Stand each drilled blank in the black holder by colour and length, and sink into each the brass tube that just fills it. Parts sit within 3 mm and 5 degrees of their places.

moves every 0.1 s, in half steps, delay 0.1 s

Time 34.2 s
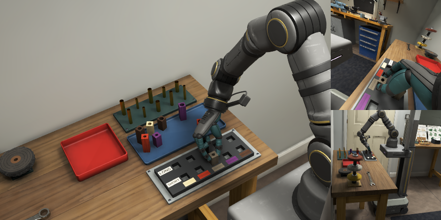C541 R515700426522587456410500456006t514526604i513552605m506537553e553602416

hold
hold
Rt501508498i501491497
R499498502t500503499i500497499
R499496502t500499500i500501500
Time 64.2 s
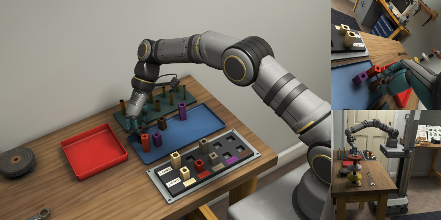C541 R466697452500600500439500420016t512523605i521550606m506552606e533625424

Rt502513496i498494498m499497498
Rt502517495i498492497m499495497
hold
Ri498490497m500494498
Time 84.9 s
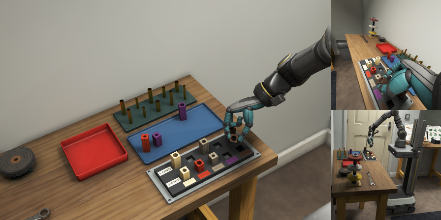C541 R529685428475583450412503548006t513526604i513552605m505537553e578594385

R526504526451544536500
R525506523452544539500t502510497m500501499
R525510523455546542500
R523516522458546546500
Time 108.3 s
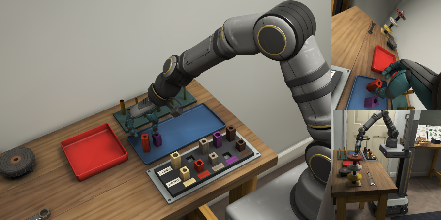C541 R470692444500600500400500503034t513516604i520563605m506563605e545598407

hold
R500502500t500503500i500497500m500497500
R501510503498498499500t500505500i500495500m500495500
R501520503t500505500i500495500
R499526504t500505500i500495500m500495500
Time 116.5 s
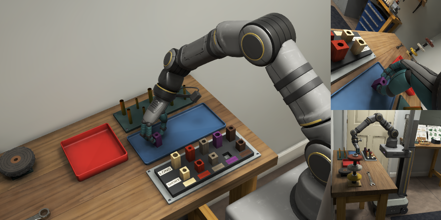C541 R478701448500600500421500439019t513523604i520556605m506554605e541611420

Rt500499500i500496500m499500500
Rt500501499i499500500m500499499
Rt500507498i499499499m500497498
Rt501513497i499497499m500494498
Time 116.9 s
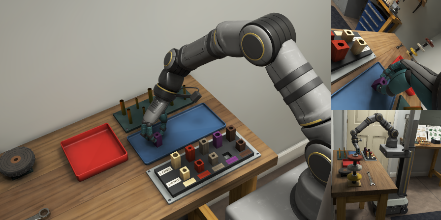C541 R478701448500600500421500439017t513523605i520553605m505553605e541611420

Rt501515496i500494498m499493498
R500498500t501513496
R503486499
R508470497i499494498m500493497
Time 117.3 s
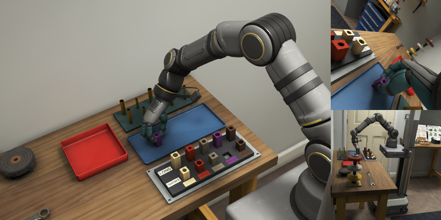C541 R478701448500600500421500439014t513526604i520553605m505552605e541611420

R530448490500502500500
R555434481500504500500
R588424469500506500500
R609424460501508498500
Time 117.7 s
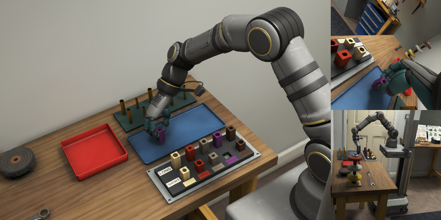C541 R482694447500600500420500440014t513526604i520553605m505552605e545605417

R625428453501510498500
R630436451499510497500
R633448448499510497500
R632466450497510497500
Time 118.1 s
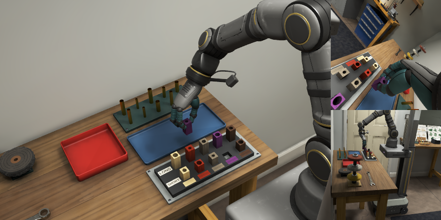C541 R502681439500600501417501444014t513526604i520553605m505552605e559591402

R610508458499508497500
R581552470
R545584486498502499500
R519588495
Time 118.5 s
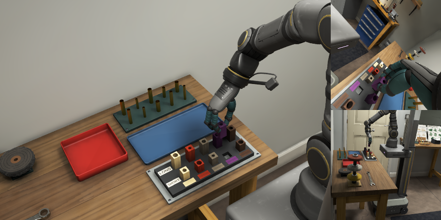C541 R522681431501600501414501449014t513526604i520553605m505552605e567587390

R504570500
R500546500
R500524500
hold
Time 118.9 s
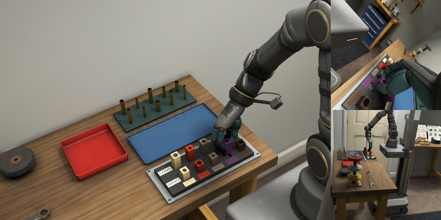C541 R524694430501600499414501449014t513526604i520553605m505552605e564589398

R501504503
hold
hold
R500500500
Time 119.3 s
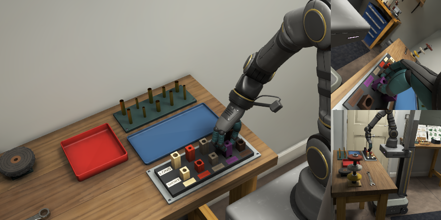C541 R525696431501600500414501449014t513526604i520553605m505552605e564590399

R500500500t500512496
hold
hold
R502502501499498502500
R502506501499496504500
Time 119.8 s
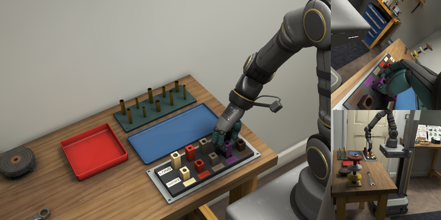C541 R524696430501600500414501449014t513526604i520553605m505552605e564590399

R502508501498494506500
R501508503
R502508501
R500508500
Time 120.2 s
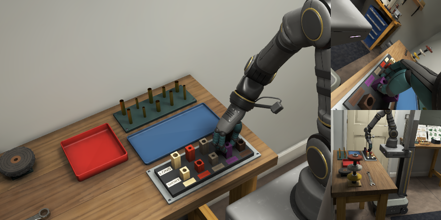C541 R525697430499600499416498446014t513526604i520553605m505552605e564590401

R500508500
R499510502
R501512503
R502512501
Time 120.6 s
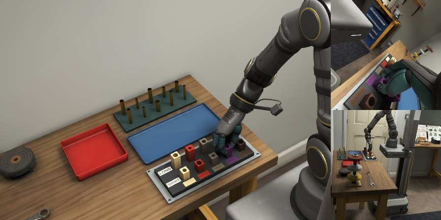C541 R525699430499600499416498446014t513525604i520553605m505552605e563591402

R502510501
R500506500
R499504502
hold
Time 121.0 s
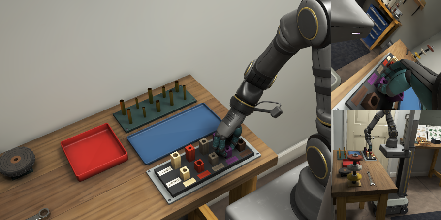C541 R525700430499600499416498446014t513525604i520553605m505552605e563592404

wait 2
R500498500t500506499i500497500m500496499
Rt500500501i500499500m500499500
R500496500t500499500i500501500m500501500
R502496501t500499500i500502500m500502500
R502494501t500499499i500503500m500503500
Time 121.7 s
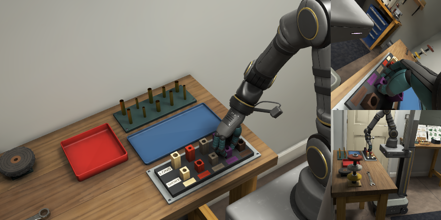C541 R525700430499600499416498446017t513523605i520553605m506553606e563592404

R501490503t500498500i500503500m500503500
R499480502t500497500
R498466506t500498500i500502500m500504500
R485454526500504500500i500502500
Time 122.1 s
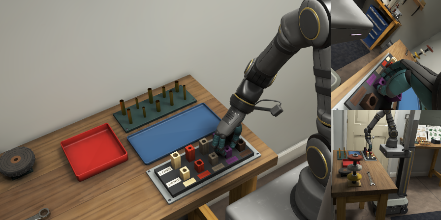C541 R525699430499600499416498446022t513522604i520556605m506556606e563591403

R467446556500508500500t500499500
R446452590500512500500
R433462613501516498500
R426472625501518498500
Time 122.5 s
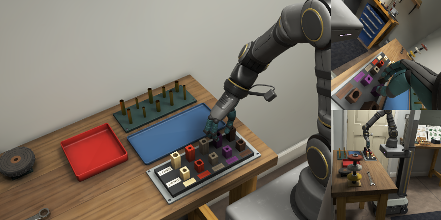C541 R520690438499600499414498450025t512521604i520558605m506559606e563591402

R422480630502518501500e457546569
R422488630502518501500
R422494630502520501500
R425500627502520501500
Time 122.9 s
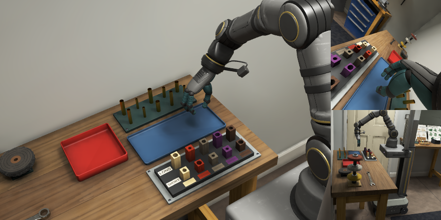C541 R505686464500600499408499460026t512520604i520558605m506559606e554601417

R430506620502518501500
R441514603502516501500
R453520580502512501500
R472524549502508501500
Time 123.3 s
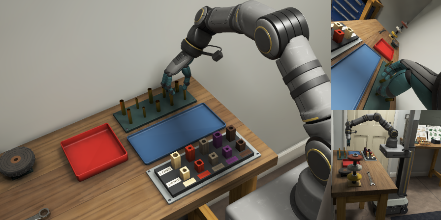C541 R493687484500600499405500470026t512520604i520558605m506559606e547617429

R486524524
R497518507
hold
R502504501
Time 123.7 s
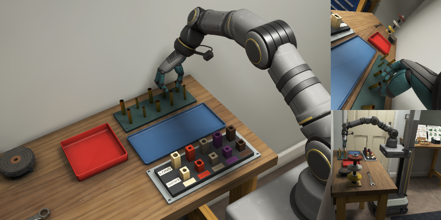C541 R490690488500600500404500472026t512520604i520558605m506559606e546621431

hold
hold
hold
R499502504t500503500i500498500m500496499
R498506506t500502500i499500500m500498499
